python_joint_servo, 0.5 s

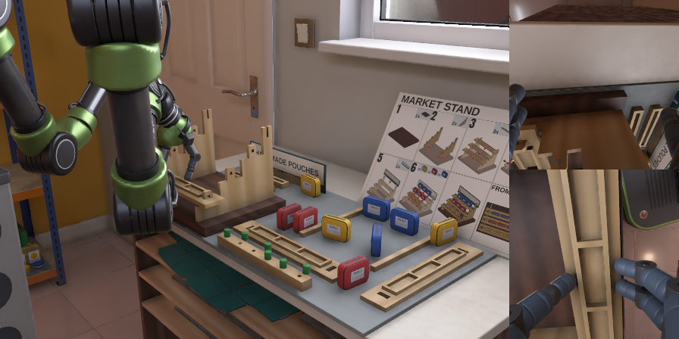R joints -47 14 108 -34 -97 -132, 449 87 956, 0 0 -100, -98 21 0, 37, tips 0 -26 145, 12 28 147, -12 28 146. L joints 20 19 104 37 -85 158, 608 300 1000, 10 -29 -95, 95 -26 18, 126, tips 0 75 145, 12 -74 147, -12 -74 147. Torso joints 646. Base. Camera -421 -873 1419, 73 60 -33, 63 -78 -3
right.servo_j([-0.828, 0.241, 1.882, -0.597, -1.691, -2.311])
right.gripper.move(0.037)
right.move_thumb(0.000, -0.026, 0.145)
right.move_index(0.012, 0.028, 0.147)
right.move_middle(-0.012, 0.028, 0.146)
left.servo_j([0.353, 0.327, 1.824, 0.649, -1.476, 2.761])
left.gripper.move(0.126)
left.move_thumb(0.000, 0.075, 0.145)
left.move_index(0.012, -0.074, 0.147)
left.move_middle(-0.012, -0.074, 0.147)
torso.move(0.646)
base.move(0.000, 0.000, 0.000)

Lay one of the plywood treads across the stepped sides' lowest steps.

right.servo_j([-0.829, 0.239, 1.875, -0.596, -1.685, -2.305])
right.gripper.move(0.035)
right.move_thumb(0.000, -0.029, 0.145)
right.move_index(0.012, 0.029, 0.147)
right.move_middle(-0.012, 0.029, 0.146)
left.servo_j([0.353, 0.327, 1.823, 0.649, -1.476, 2.761])
